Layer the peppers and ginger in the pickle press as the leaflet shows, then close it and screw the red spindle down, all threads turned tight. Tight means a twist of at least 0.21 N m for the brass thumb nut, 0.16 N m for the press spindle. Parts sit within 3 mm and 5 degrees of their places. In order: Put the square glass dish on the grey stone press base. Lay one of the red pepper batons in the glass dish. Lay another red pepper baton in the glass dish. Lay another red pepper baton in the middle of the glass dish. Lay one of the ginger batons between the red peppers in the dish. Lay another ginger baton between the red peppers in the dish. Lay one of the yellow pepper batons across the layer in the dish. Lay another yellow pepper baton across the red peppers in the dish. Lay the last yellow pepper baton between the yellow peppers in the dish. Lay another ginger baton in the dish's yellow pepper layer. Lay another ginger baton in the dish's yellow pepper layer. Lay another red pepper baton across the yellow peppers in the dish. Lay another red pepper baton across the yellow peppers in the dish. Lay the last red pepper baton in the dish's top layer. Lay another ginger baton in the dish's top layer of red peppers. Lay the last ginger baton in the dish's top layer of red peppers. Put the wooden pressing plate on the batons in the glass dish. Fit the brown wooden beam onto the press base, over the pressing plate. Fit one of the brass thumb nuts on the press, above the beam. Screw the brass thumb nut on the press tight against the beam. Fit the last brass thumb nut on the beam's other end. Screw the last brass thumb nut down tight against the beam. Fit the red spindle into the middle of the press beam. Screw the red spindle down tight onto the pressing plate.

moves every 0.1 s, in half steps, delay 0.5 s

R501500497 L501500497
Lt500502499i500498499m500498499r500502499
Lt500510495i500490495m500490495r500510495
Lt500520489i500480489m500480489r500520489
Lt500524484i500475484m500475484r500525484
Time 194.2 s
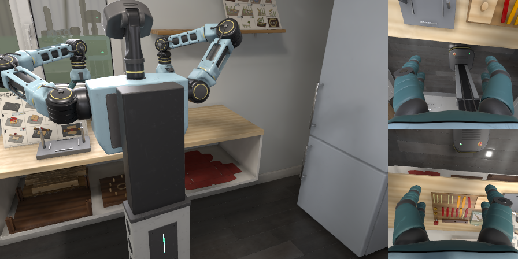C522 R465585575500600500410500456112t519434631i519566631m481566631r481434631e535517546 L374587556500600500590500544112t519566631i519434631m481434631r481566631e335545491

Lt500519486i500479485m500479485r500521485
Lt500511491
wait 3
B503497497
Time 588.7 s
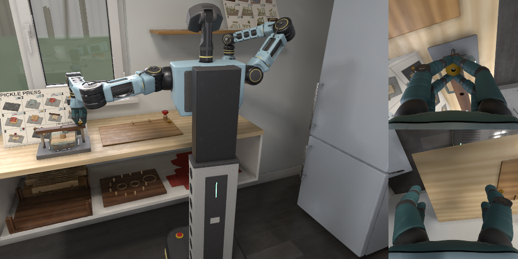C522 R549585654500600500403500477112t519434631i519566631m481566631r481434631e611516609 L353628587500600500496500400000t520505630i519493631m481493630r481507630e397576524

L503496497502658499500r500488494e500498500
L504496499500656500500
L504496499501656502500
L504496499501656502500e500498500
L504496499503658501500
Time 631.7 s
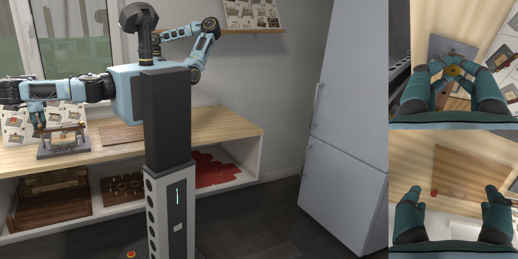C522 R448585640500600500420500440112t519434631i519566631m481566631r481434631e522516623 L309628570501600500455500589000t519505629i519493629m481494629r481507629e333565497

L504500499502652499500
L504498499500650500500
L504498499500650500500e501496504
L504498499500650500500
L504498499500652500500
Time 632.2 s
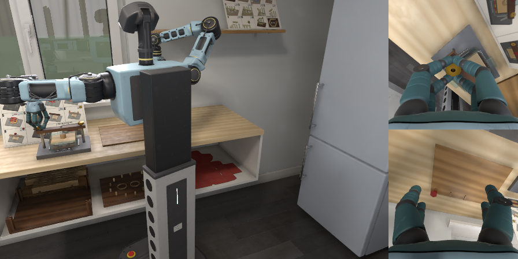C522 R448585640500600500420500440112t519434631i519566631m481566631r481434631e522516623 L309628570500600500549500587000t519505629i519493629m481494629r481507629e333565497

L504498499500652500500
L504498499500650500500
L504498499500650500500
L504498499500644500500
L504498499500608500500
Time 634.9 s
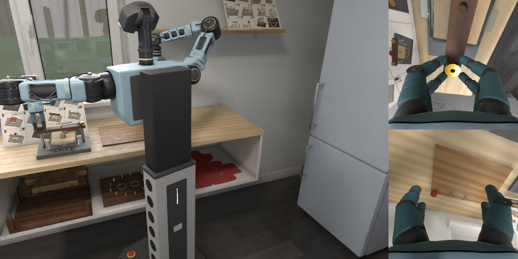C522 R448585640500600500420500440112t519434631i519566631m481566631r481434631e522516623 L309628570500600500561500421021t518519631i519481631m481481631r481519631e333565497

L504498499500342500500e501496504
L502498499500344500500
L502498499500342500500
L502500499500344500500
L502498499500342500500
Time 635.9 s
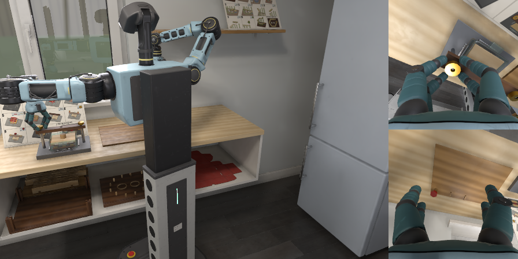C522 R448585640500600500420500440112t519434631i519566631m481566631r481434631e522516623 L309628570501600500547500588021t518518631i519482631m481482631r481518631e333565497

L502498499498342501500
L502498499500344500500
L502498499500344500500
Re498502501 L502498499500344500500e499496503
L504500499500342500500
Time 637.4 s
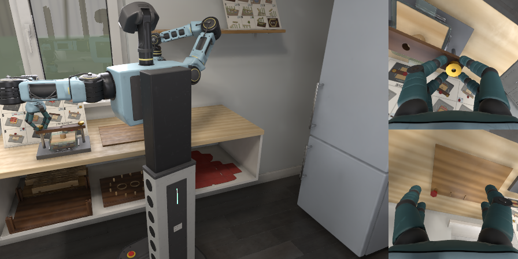C522 R448585640500600500420500440112t519434631i519566631m481566631r481434631e522516623 L309628570500600500438500422021t518518631i519482631m481482631r481518631e333565497

hold
Lt500495500i500505500m500505500
Lt500495500i500505500m500505500r500495500
Lt500495500i500505500m500505500r500495500
Lt500495500i500505500m500505500r500495500
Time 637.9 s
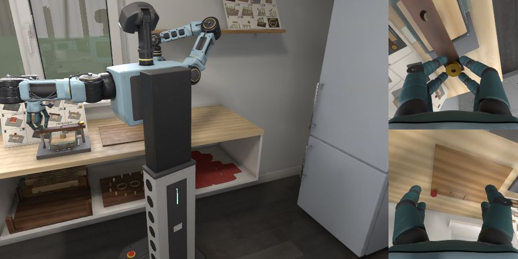C522 R448585640500600500420500440112t519434631i519566631m481566631r481434631e522516623 L309628570500600500493500400019t518518631i519482631m481482631r481518631e333564497

Lt500495500i500505500m500505500r500501500
L504500499t500495500i500505500m500506500
Lt500495500i500506500m500506500
Lt500496498i500507497m500507497r500492497
Lt500491496i500513494m500513494r500484495
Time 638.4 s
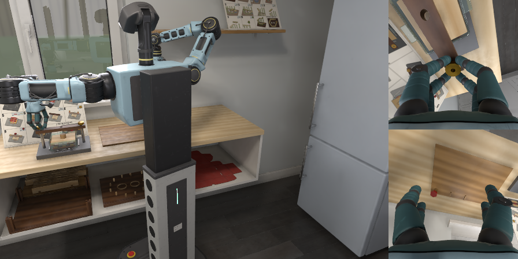C522 R448585640500600500420500440112t519434631i519566631m481566631r481434631e522516623 L309628570500600500493500400004t518510631i519489631m481489631r481511631e333564497

Lt500488494i500518491m500519490r500479492
L504498499500508500500m500518491
L504498499500546500500i500516492
L504498499500590500500t499492496i500513493m500515492r500487494
L504498499500626500500t499491496i500514492m500516492r500485493
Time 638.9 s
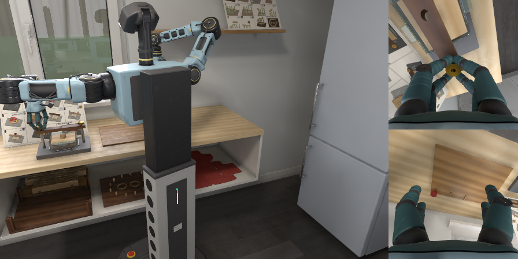C522 R448585640500600500420500440112t519434631i519566631m481566631r481434631e522516623 L309628570500600500493500400000t519507631i519494631m481492632r481509630e333564497

L504498499500646500500
L504498499500654500500e501498502
L504496499500658500500i500515492
L504496499500658500500
L504496499500658500500
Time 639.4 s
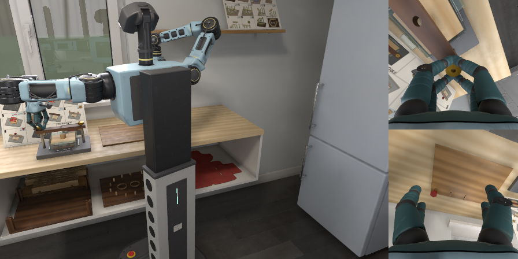C522 R448585640500600500420500440112t519434631i519566631m481566631r481434631e522516623 L309628570500600500460500408000t520503630i519496630m481495631r481506630e333565497

L502496499500656500500
L502496499500656500500
L502496499500656500500e501496504
L502496499500658500500
L502496499500658500500
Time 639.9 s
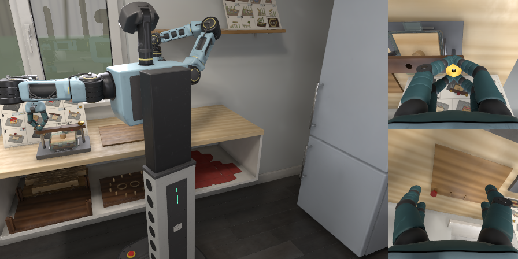C522 R448585640500600500420500440112t519434631i519566631m481566631r481434631e522516623 L309628570500600500401500485000t520502630i519496630m481496630r481506631e333565497

L502496499501658502500
L504496499501656502500
L504496499500656500500
L504496501500656500500e501496504
L504496501500658500500
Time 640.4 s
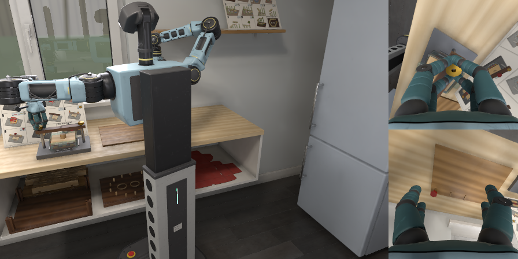C522 R448585639500600500420500440112t519434631i519566631m481566631r481434631e522516623 L309628569501600500428501569000t520502630i519495631m481496630r481506631e333565497

L504496501502658499500
L504496501500658500500
L504496501500658500500
L504496501500658500500
L504496501500656500500e501496502
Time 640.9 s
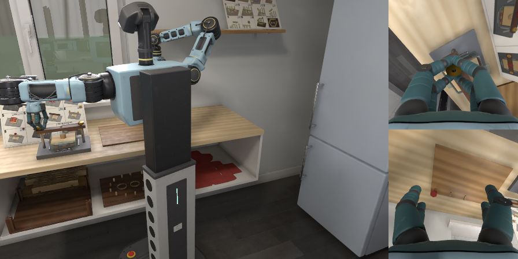C522 R448585639500600500420500440112t519434631i519566631m481566631r481434631e522516623 L308628569500600499531500595000t520502630i519495631m481496631r481506631e333565497

L506496498500656500500
L506496498500656500500
L506496498500658500500
L506496498500658500500
L506496498500650500500
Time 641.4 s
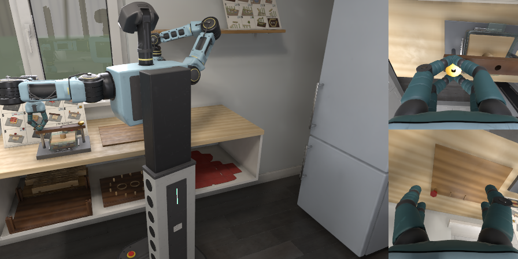C522 R448585639500600500420500440112t519434631i519566631m481566631r481434631e522516623 L308628570500600500597500522000t520502630i519495631m481496631r481506631e333565497

L506496498500612500500
hold
hold
hold
hold
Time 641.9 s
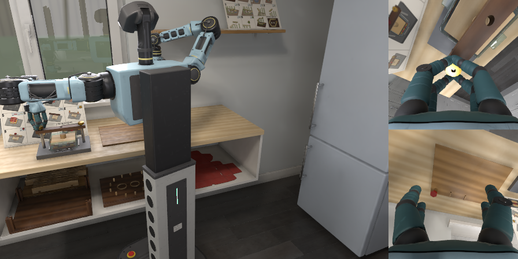C522 R448585640500600500420500440112t519434631i519566631m481566631r481434631e522515624 L308628570500600500570500429000t520502630i519495631m481496631r481506630e333565497

hold
hold
L504496499500500500500t499498498i500509495m500508495r500491495
Lt499508500i500496499m500496499r500503499
Lt499515501i500488500m500487500r500511500
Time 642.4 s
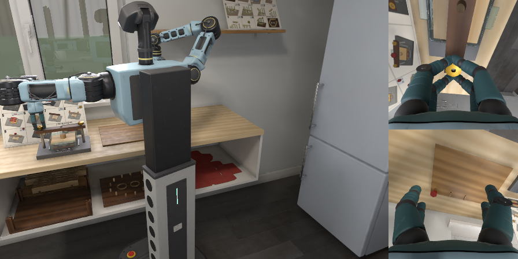C522 R448585640500600500420500440112t519434631i519566631m481566631r481434631e522515624 L308628570500600500547500412000t520502630i519495631m481496631r481506630e333565497

Lt499516501i500487500m500486500r500513500
L504496499t499514501i500487501m500486501r500513501
Lt499505501i500493501r500507501
Li500498500m500497500r500502500
L502500499500492500500t500498500m500501500r500499500
L502498499500454500500i500501500
Re498502501 L504498499500410500500e499494504
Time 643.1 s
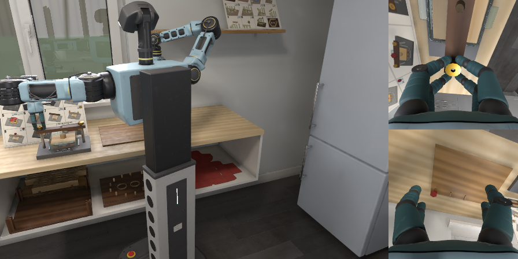C522 R448585639500600500420500440112t519434631i519566631m481566631r481434631e522515624 L309628570500600500546500411015t519516631i519485631m481485631r481515630e333565497

L504498499500374500500
L502498499500354500500
L502498499500348500500
L502498499500344500500
L501498497500344500500
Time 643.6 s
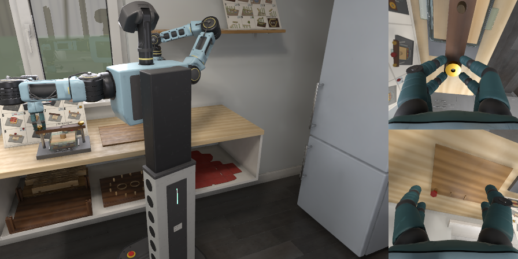C522 R448585640500600500420500440112t519434631i519566631m481566631r481434631e522515624 L309628570500600500555500417021t518519631i519481631m481481631r481519631e333565497

Re498502501 L501498497500344500500e501496502
L501498497500344500500
L502498499500344500500
L502498499500344500500
L504498499500344500500
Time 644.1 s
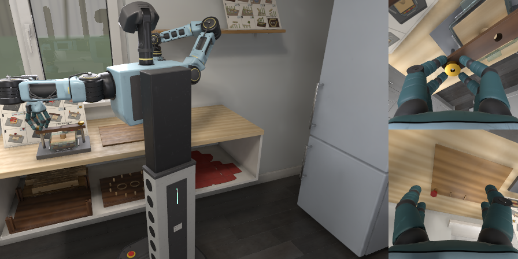C522 R448585640500600500420500440112t519434631i519566631m481566631r481434631e522515624 L309628570500600500600500495021t519519631i519481631m481481631r481519631e333565497

L504498499500342500500
Re498502501 L504500499498342501500e499496503
L502500499498342501500
L502498499498344501500
L502498499500344500500
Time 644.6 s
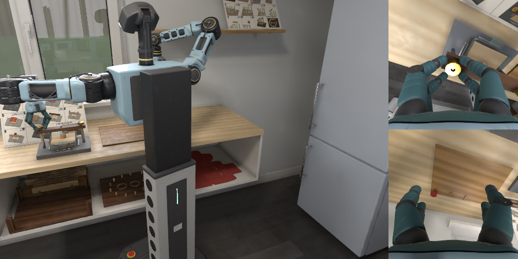C522 R448585640500600500420500440112t519434631i519566631m481566631r481434631e522516623 L309628570501600500556500583021t519519631i519481631m481481631r481519631e333565497

L502498499500344500500
L502498499500344500500
L502498499500344500500
L502498499500344500500e501494504
L504500499500344500500
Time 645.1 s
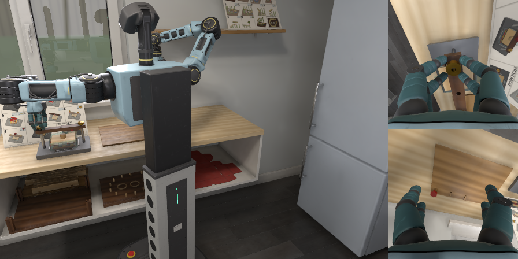C522 R448585640500600500420500440112t519434631i519566631m481566631r481434631e522516623 L309628570501600500459500591021t519518631i519481631m481481631r481518631e333564497

L502498499500344500500
L504498499500344500500
L502498499500342500500
L502498499500342500500
L502498499500342500500
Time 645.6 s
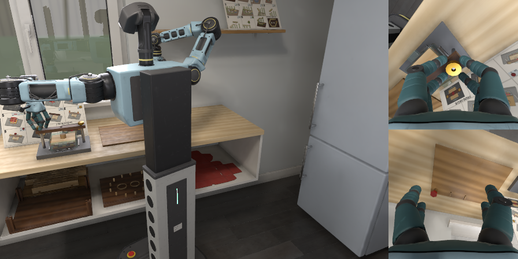C522 R448585640500600500420500440112t519434631i519566631m481566631r481434631e522516623 L309628570500600500401500513021t519518631i519481631m481481631r481519631e333564497

L502500499500352500500e500494506
L502500499500390500500
L502498499500434500500
hold
Lt500495500i500505500m500505500r500496500
